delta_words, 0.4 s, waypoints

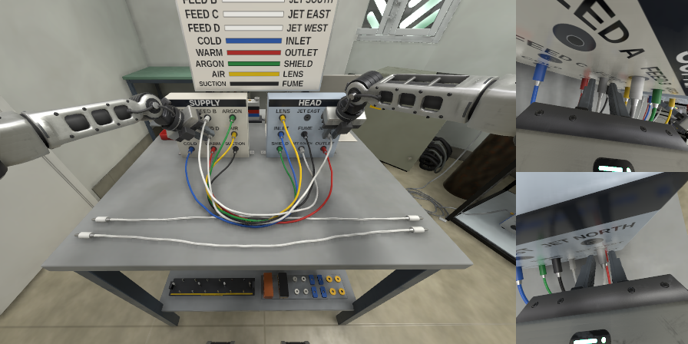R 253 291 548, 0 86 52, 100 0 0, 25. L -178 292 548, 48 67 56, 81 -59 0, 24. Base. Head 0 40. Camera 405, 0 64 76, 100 0 0

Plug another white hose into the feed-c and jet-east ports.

R up 10 near 15 tipaway 0 L left 10 up 15 near 15 tipaway 0 B501500500 E502499
